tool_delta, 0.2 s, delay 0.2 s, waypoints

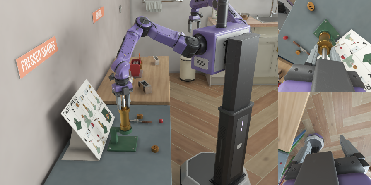R 449 495 2322, 0 100 0, 81 0 59, 94. L -105 632 1228, 0 100 0, -88 0 -48, 40. Base. Camera 873, -2 42 91, 100 4 0

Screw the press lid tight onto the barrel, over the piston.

R500500500 L500500500500500387500 B500500500
